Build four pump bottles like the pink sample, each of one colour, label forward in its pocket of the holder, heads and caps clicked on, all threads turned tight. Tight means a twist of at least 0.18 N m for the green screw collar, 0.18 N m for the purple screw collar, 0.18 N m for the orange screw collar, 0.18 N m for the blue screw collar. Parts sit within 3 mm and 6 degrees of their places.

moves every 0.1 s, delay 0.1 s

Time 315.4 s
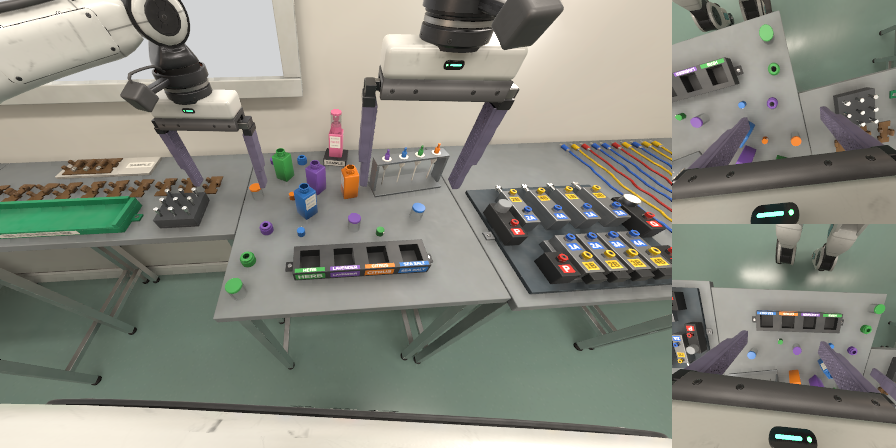C550 R534557320500600500400500503128e600502286 L450579344500600500400500503128e400521288

hold
B505500499
B518500498
B534500496
B545500494
B548500493
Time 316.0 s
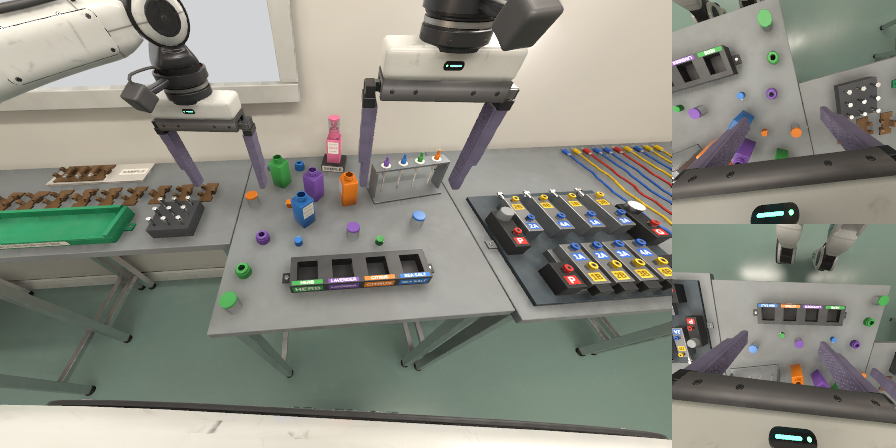C550 R534557320500600500400500503128e600502283 L450579344500600500400500503128e400521285

B543500494
B530500496
B513500498
hold
hold
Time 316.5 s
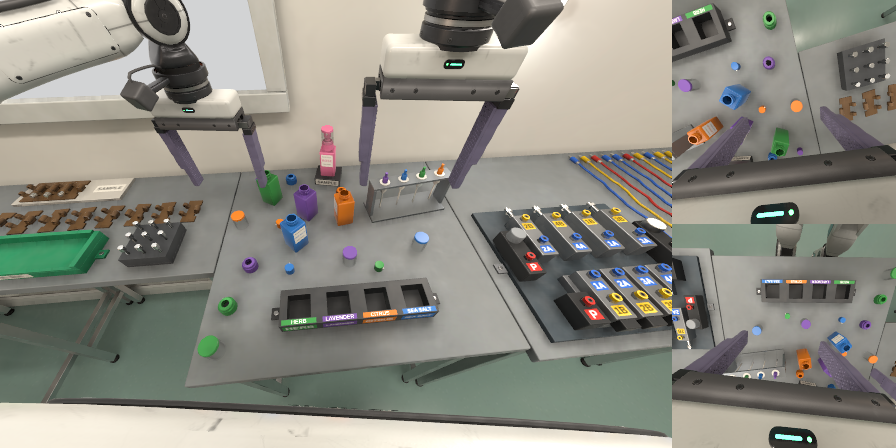C550 R534557320500600500400500503128e600502287 L450579344500600500400500503128e400521289

hold
hold
hold
hold
R489506503500504500460 L485494503
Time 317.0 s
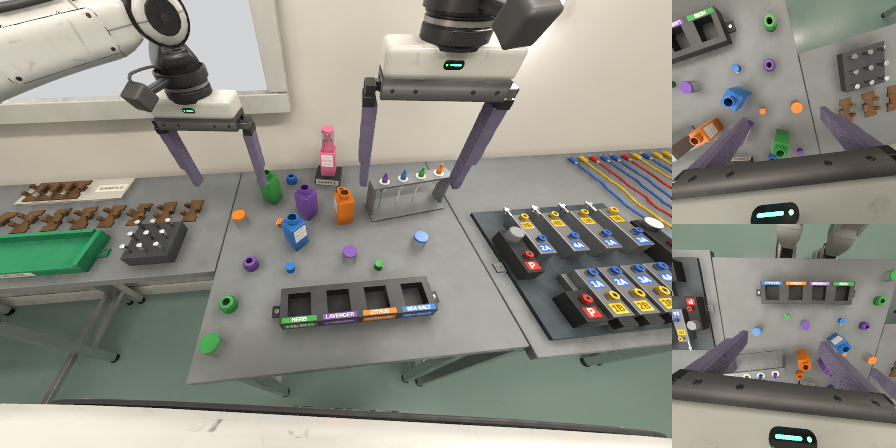C550 R533557320500600500400500504128e600502286 L449579344500600500400500503128e400521289

R476514507500509500460 L468489507
R463522511500514500460 L453484511
R454526514500518500500 L447481512
R451529514500520500460 L454483510
R450529514501520500472 L466488507e495494494
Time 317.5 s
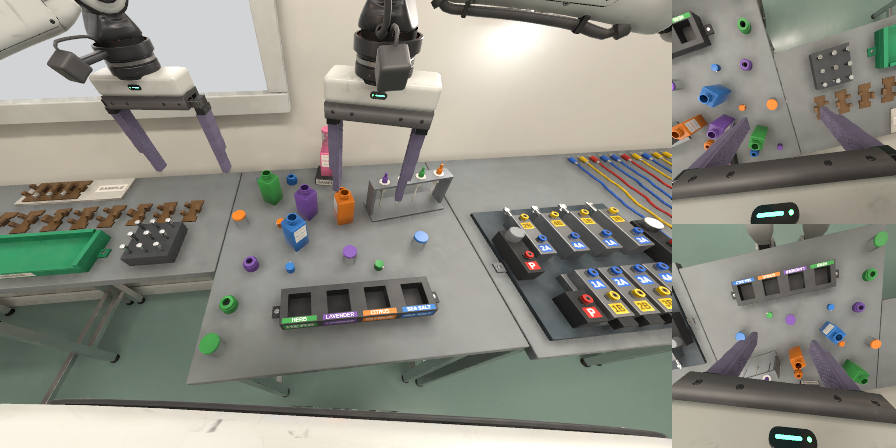C550 R511570326501600499406501534088e582505294 L425570349501600500400501503128e394520283

R450529515501519501500 L482493504
R450529515501519501500e449513507
R453528515501519500500e449514503
R456525514501518501500
R464520511501514501500
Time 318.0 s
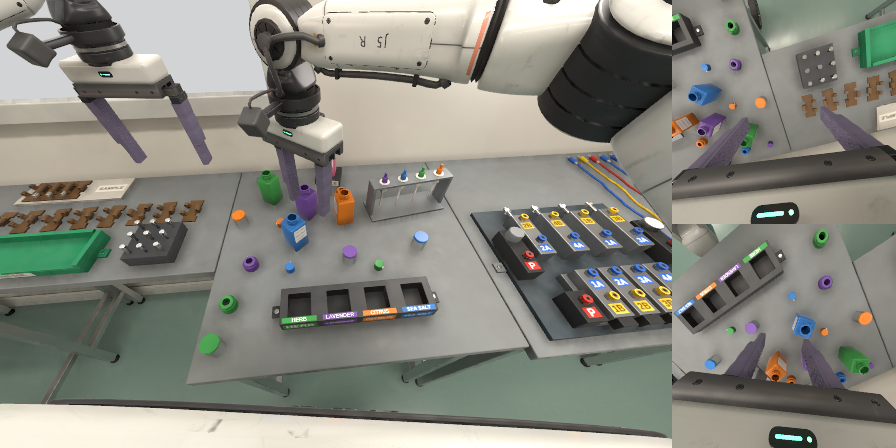C550 R488584333501600499422501562066e553514297 L422569350500600500400500503128e394518282

R474515508501510501500
R486507504
hold
R500500501501500500500
hold
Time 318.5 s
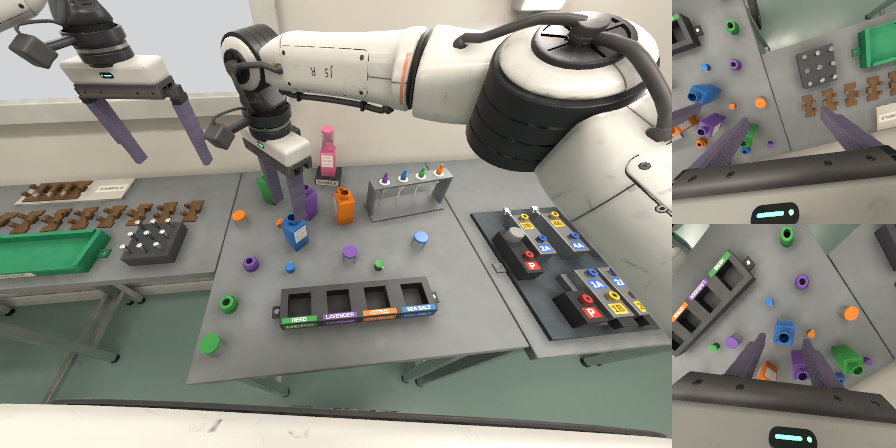C550 R480588335500600500428500569066e545517296 L422569350500600500400500503128e393518282

hold
R501511501
R502523501
R501531501
R500531500
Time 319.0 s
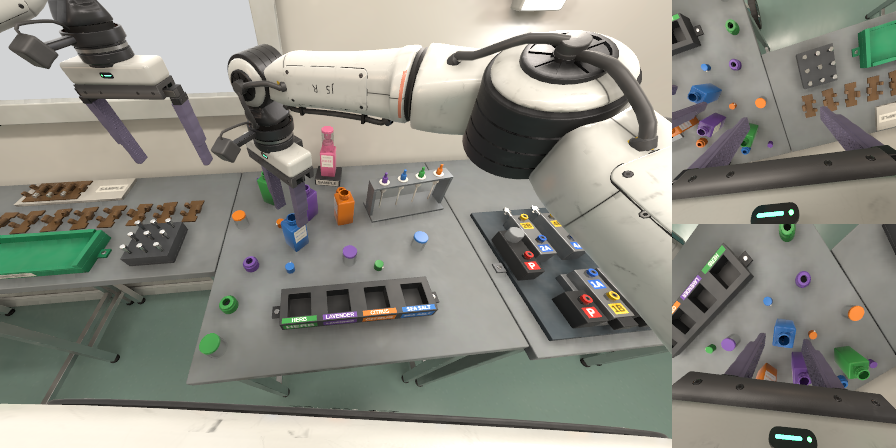C550 R481597335500600500428500569066e545521297 L422569350500600500400500503128e394518282

R499527500
R500520500
R500511500
hold
hold
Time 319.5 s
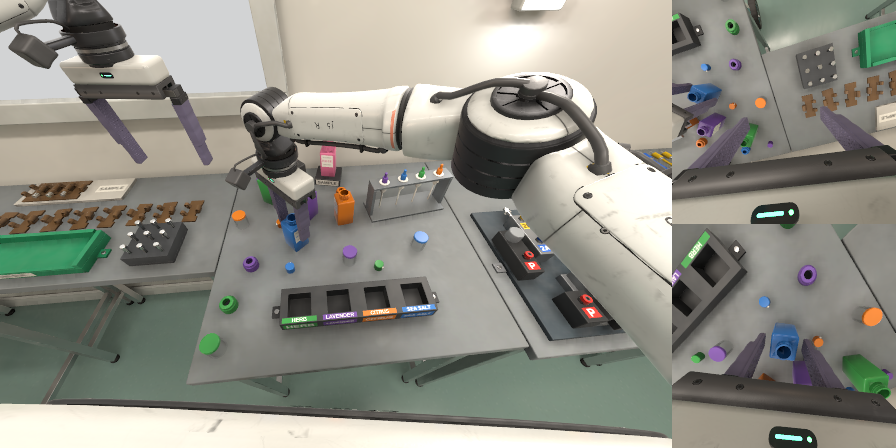C550 R481606335500600500428500569066e545526298 L422569350500600500400500503128e394518282

hold
R500500500500500500474
hold
hold
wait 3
R502493499500501500494
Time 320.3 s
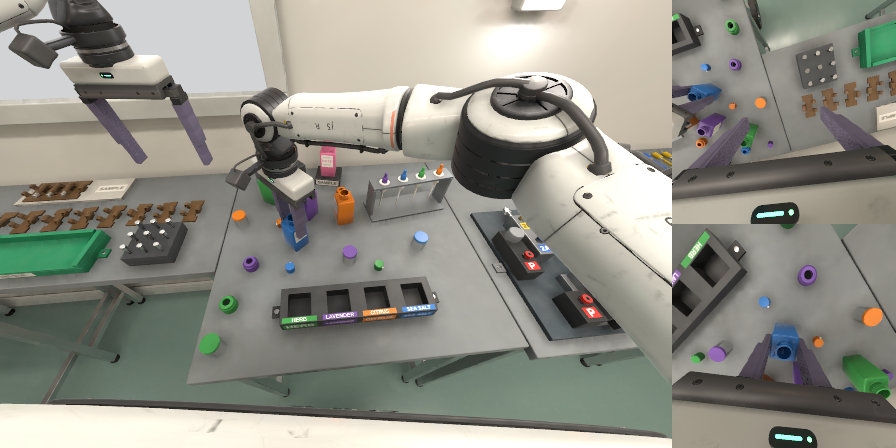C550 R481606335500600500428500569044e545526298 L422569350500600500400500503128e394518282

R505480498
R514471492499504500500
R529470484499509500500
R542475476500513500500e553470500
R550481471499516500500e559471495
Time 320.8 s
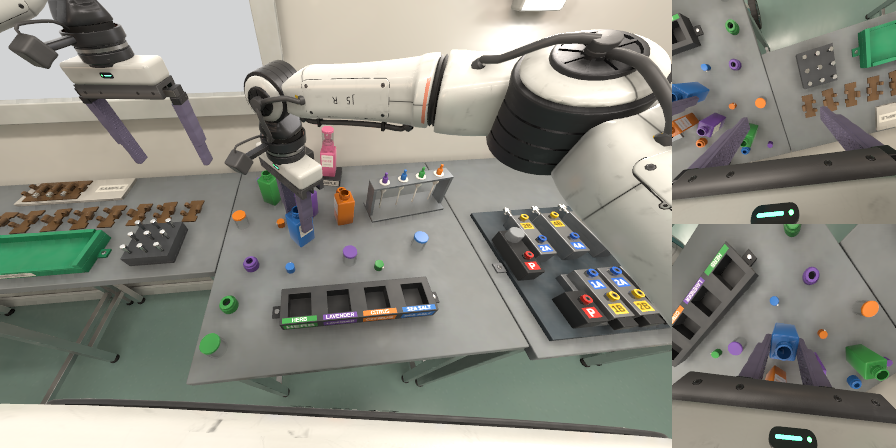C550 R492592329500600501437499577043e561514299 L422569350500600500400500503128e394518282

R555488468499517500500
R557495466499518500500
R557500466498518499500
R557502466498518499500
R557503467499518499500e553493474
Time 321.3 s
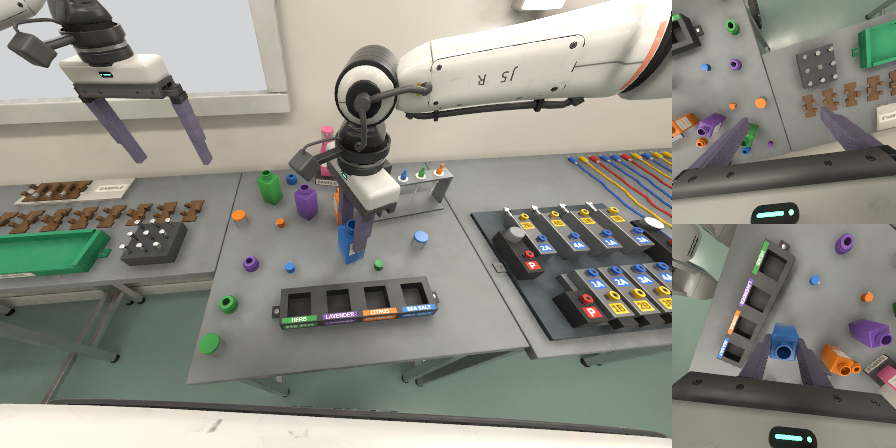C550 R520589313499600501462499593043e594506291 L422569350500600500400500503128e394518282

R555504468499517499500e551495470
R547505472499515499500e543500472
R537504479499512499500e532503477
R524503487499508499500e521502484
R510501494
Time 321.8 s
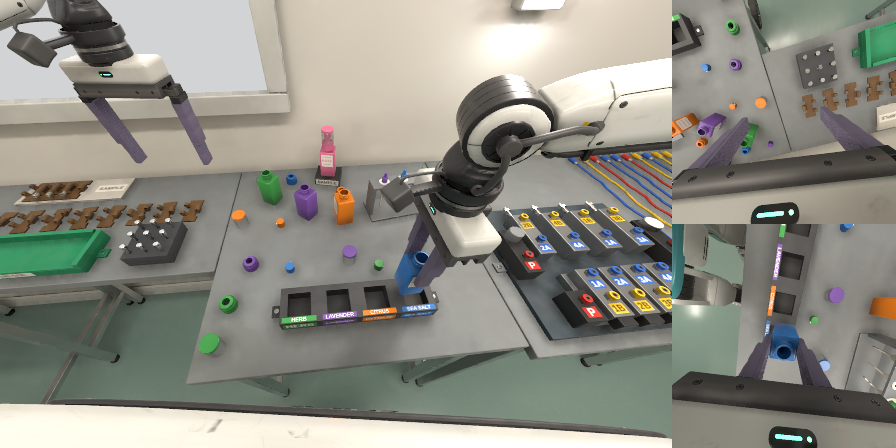C550 R545591299500600501489499599043e615505277 L422569350500600500400500503128e394518282

hold
hold
hold
R500506500 L507504506500510500460
R501512500 L515510514500521500460
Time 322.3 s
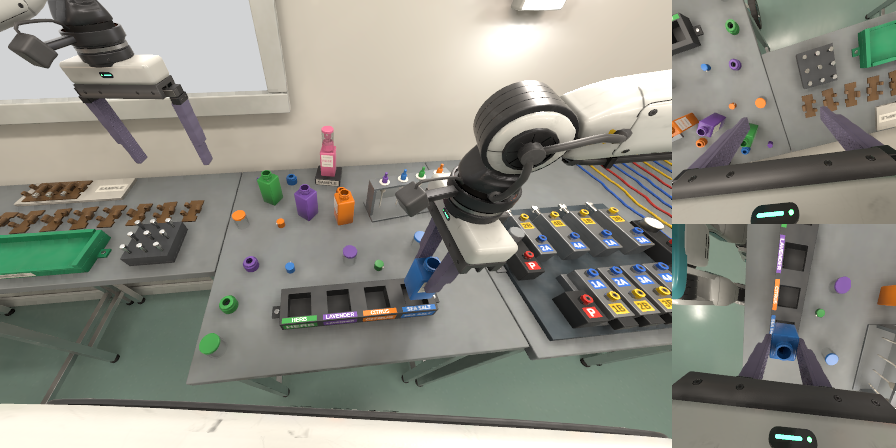C550 R546592298500600500490500600043e615506277 L423569350500600500400500505128e395519283

R501514501 L523515522500532500460
R500513501 L529517527500539500500
R500514500 L532518530501543500500
R500515500 L532519530501544500460e539505523
R500514500 L530518529501542500478e541505520
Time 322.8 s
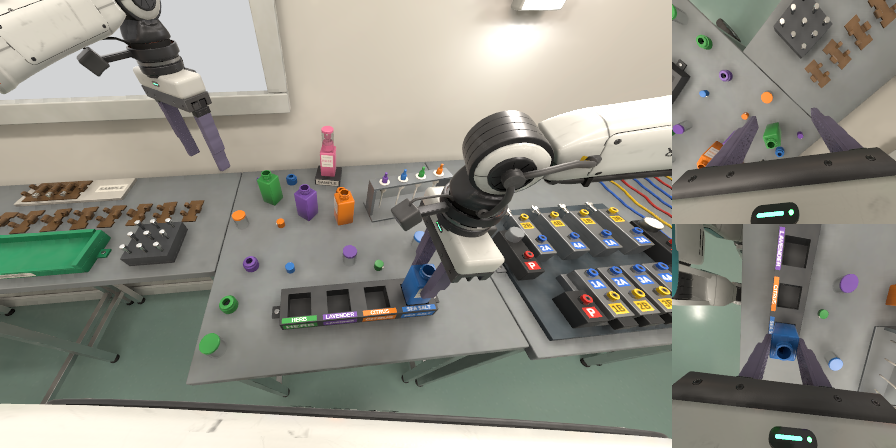C550 R546599298500600500490500599043e615509280 L437578363501600499426501567088e412522296

R500512500 L528516527502539500500e541505518
R500508500 L523514521501532500500
R500506500 L517509516501523500500
L509504509501512500500
hold
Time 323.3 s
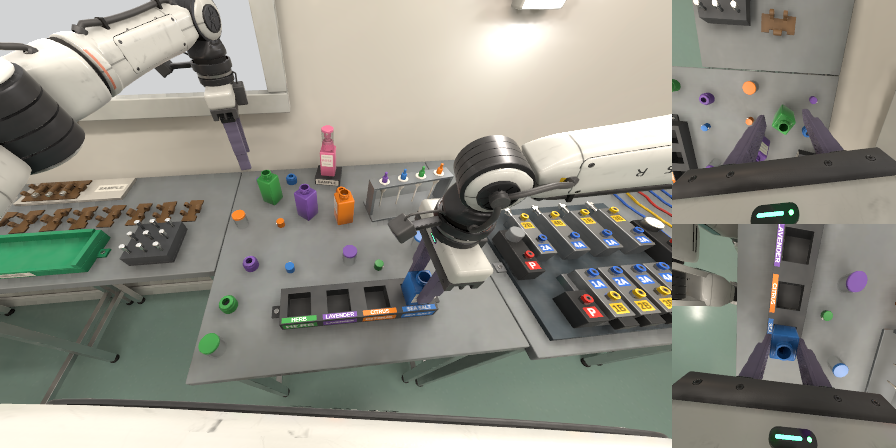C550 R546604298500600500490500600044e614511281 L449585375500600499475501597066e430525303

hold
L499500501501500500500
hold
hold
R500502500500500501514 L506504500500484500500
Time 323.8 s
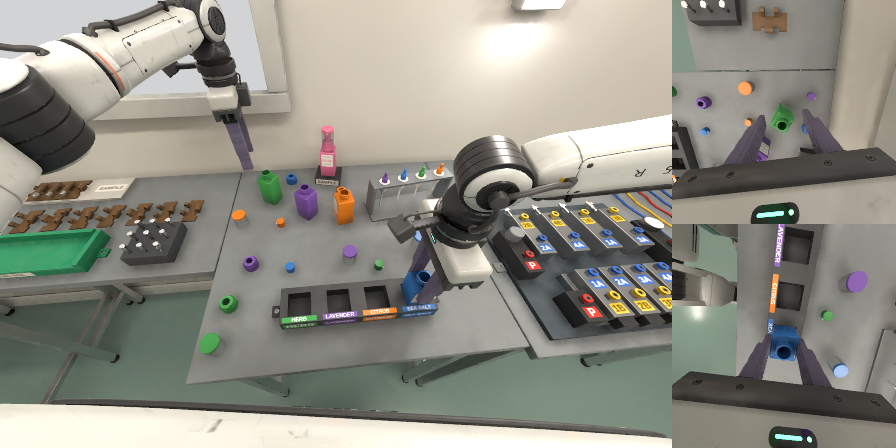C550 R546604298500600500490500599043e614511281 L449585375500600500476500597066e430525303

L511508500500468500500
L515510500499459500500
L515511500499456500500
L513513499500460500500
R500497499 L510515499500468500500
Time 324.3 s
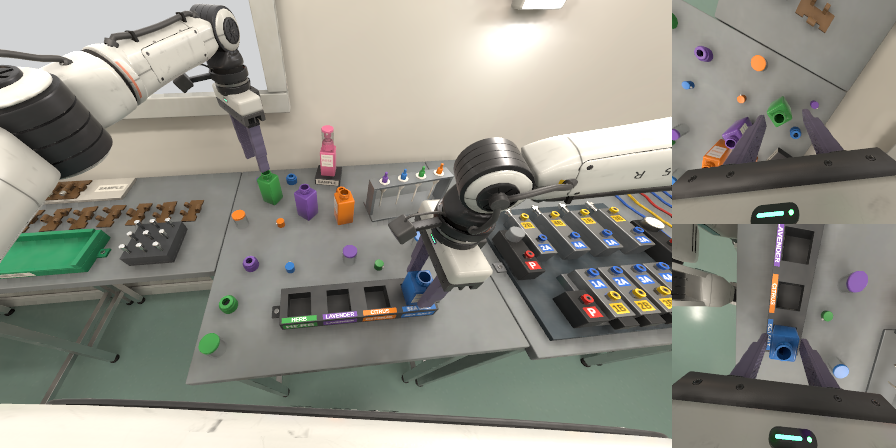C550 R546604298500600500490500600057e615512280 L456589375500600500423500563066e433528304

R500485500 L505523500500482500500e502507501
R500472501500500500474e500485493 L502531500500494500500
R501465505500501500500 L500530500
R503464512500502500500 L499524500
R506474527499505501500 L500514500
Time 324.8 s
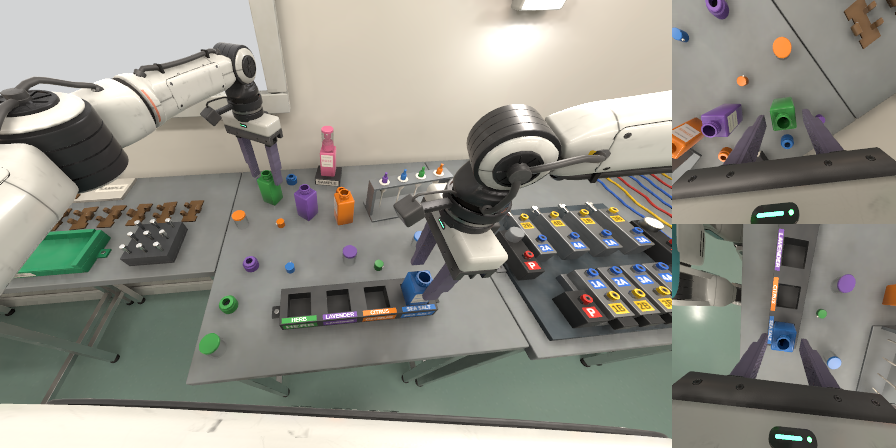C550 R546592300499600500491500600057e616506276 L458604375500600500410500544066e433534304

R509485542499509502500
R511491554500511503500e495503506 L500500501
R512492559501512503500e491502509
R513492561501513503500e488504512
R513492562501513503500e485506515
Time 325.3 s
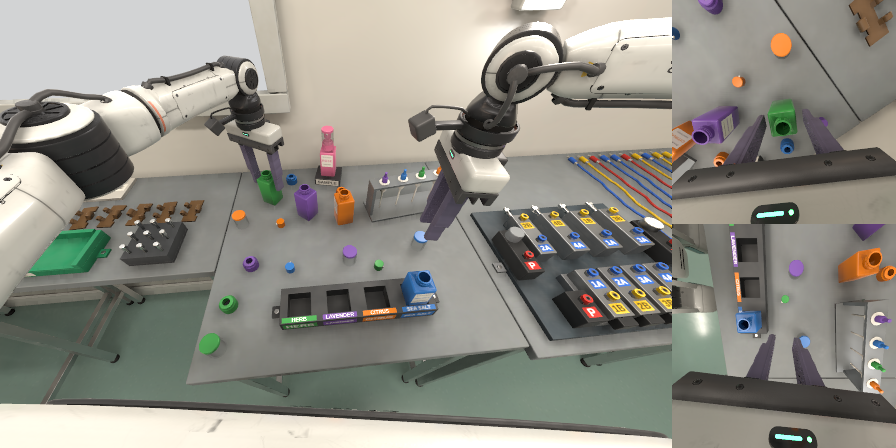C550 R552584326494600500509501600031e613507280 L458605375500600500410500544066e433534304

R513492562502513503500e481507518
R513492562502513503500e477507519
R513494560502512503500
R512495557502512502500
R510496546502510501500
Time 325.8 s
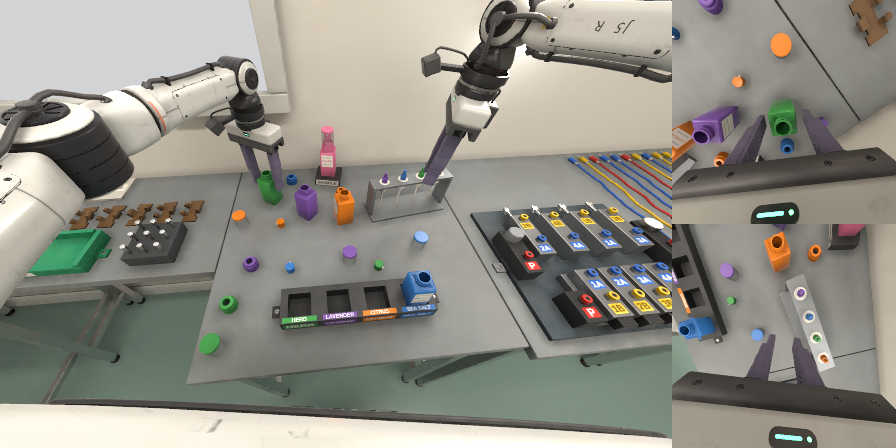C550 R558580359488599502533502594031e598513291 L458606375500600500410500544066e433534304

R507497533502507501500
R503499518
hold
R500500501
hold
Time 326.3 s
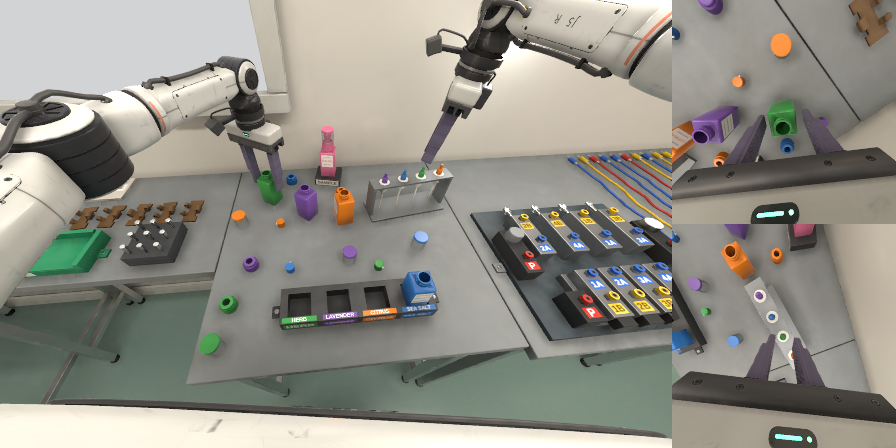C550 R561579371487599505541501591031e590515295 L458606375500600500410500544066e433534304

R500502500 L500500500500500500473
R500514500501500500500
R500526499
R500530499
R500527499
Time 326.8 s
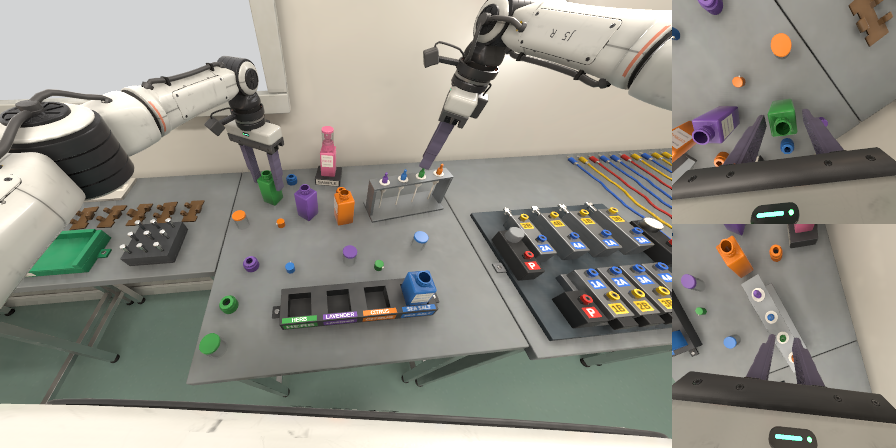C550 R561588370487599506541500591031e593519295 L458606375500600500410500544047e433534304

R500515500
R500505500
hold
L500500500500500500495
hold
L500498499
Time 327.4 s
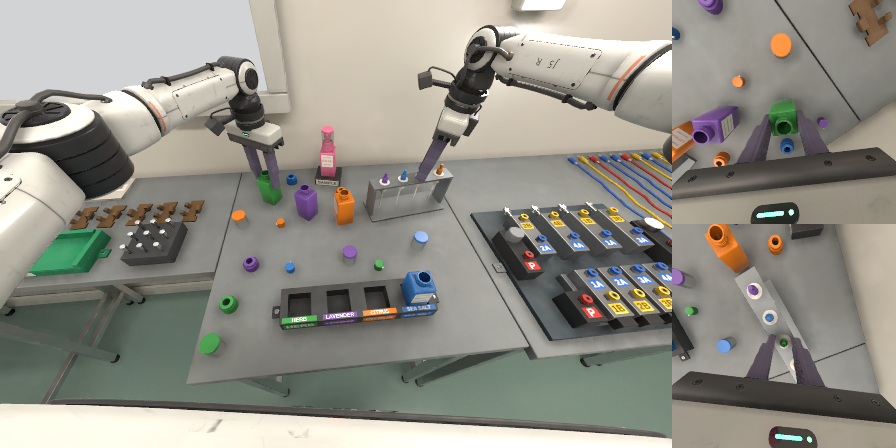C550 R561592370487599506541500591031e594521295 L458606375500600500410500544043e433534304

L501488497500502500500
L503478492500507500500
L507477480500518500500
L512482467500529500500
L515489456499538500500
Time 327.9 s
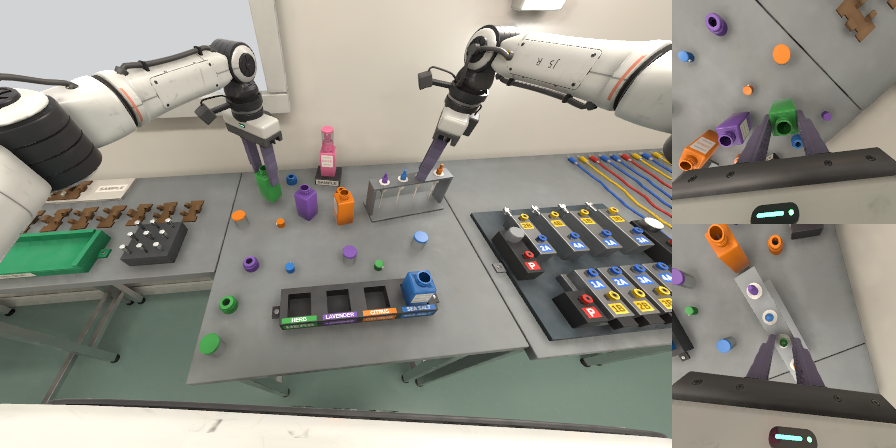C550 R561592370487599506541500591031e594521295 L461597367499600501425499566043e423530301

L517493450499544500500
L518495447499547500500e474496489
L519495446498548500500e481496491
L519496446498548500500e486498493
L519496447498547500500e489498494
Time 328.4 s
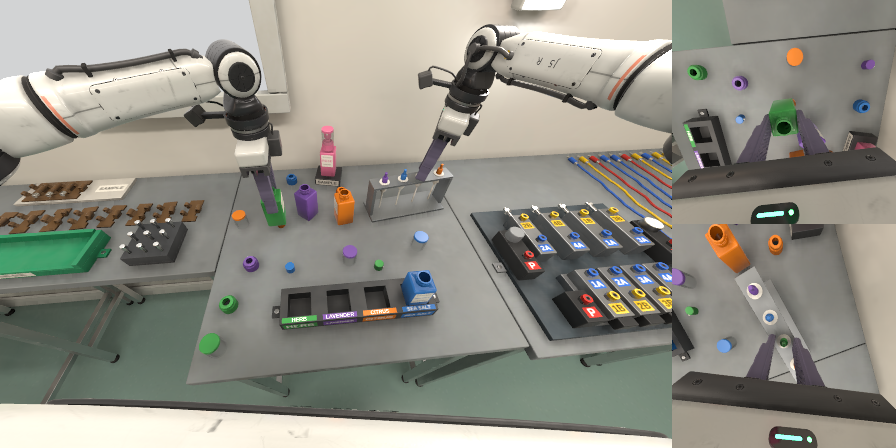C550 R561592370487599506541500591031e594521295 L471593339500600501502499600043e409528296

L519497447499547500500e491499495
L519497447499547500500e497499498
L519497447499547500500e500499500
L519498447498547500500e503498502
L519499448498546500500
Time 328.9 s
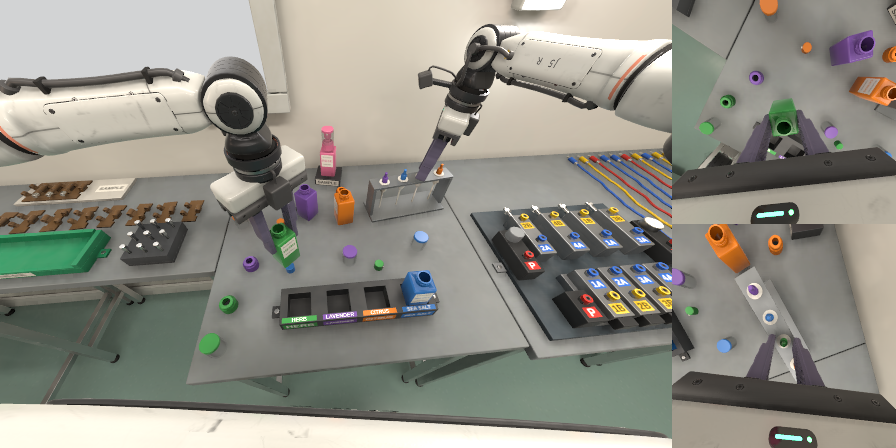C550 R561592370487599506541500591031e594521295 L481592310500600501579500562043e408527295

L517499452499543500500
L514500462499534500500
L510501473499524500500
L506500485499513500500
L502500495
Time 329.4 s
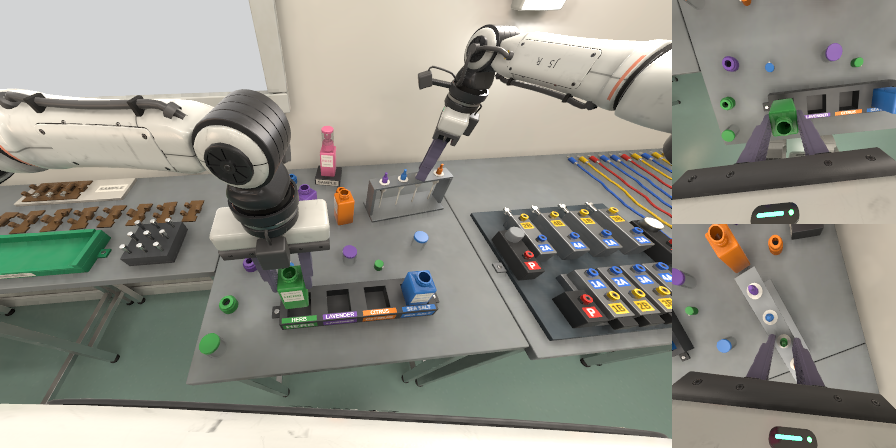C550 R561592370487599506541500591031e594521295 L488591292500600500599500510043e413527297

hold
hold
L499505501
L499510501
L500513501
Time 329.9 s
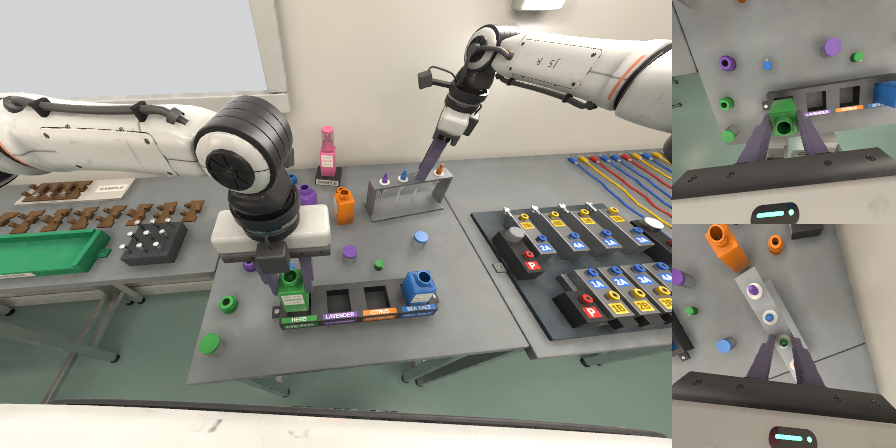C550 R561592370487599506541500591031e594521295 L488594292500600500599500510043e413528297

L500513500
L500514500
L500515500
L499515500
L500512500
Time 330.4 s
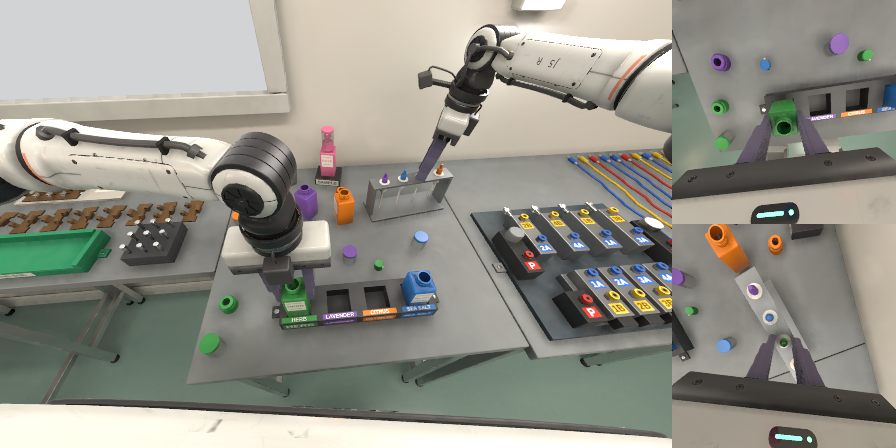C550 R561592370487599506541500591031e594521295 L488602292500600500599500510043e413533298

L500508500
L500506500
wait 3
R500500500500500500477 L500501500500500500515
hold
hold
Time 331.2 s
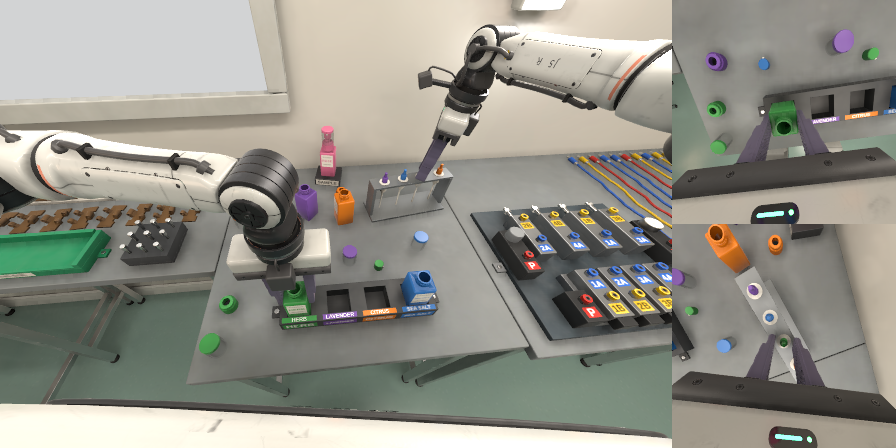C550 R561592370487599506541500591031e594521295 L488604292500600500599500510043e413534298

hold
hold
L500500500
hold
hold
R500492500500500500495 L500491500
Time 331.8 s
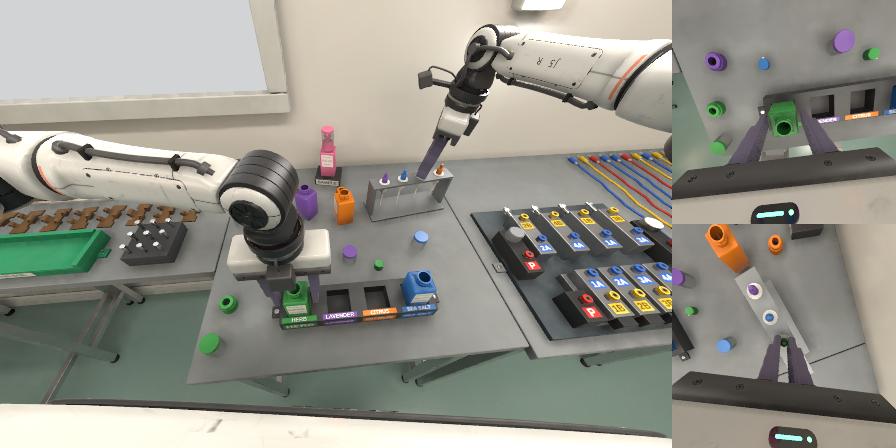C550 R561592370487599506541500591013e594521295 L488604292500600500599500510058e413534298

R500476500500500500504 L500475501e498482499
R499458500e493480498 L499465504500498500508
R499443499 L499464510500496500500
R498439498500501499500 L499474525500491500500
R496446495 L499488543500485500500
